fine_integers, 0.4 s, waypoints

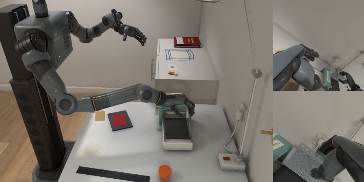R 762 -242 904, 47 6 -88, 88 9 48, 32, tips 17 23 124, 26 71 125, 6 71 125, -15 71 121. L 494 123 1123, 34 -88 -34, -89 -41 17, 96, tips 17 13 122, 29 -106 124, 6 -107 125, -18 -107 121. Camera 642 -1145 1574, -10 84 -53, 99 10 -2
76196,-24216,90378,18520,20583,5295,3226,1650,2251,12367,2575,7148,12510,560,7105,12474,-1473,7099,12090,49435,12294,112270,18365,-10252,11305,9600,1683,1261,12196,2905,-10594,12350,560,-10686,12460,-1799,-10704,12098

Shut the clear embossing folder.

70781,-24627,88608,18577,20835,5054,3193,1652,2204,12361,2518,7064,12499,560,7073,12498,-1506,7148,12093,49438,12301,112258,18378,-10246,11309,9600,1683,1261,12197,2906,-10594,12350,560,-10686,12460,-1799,-10704,12098
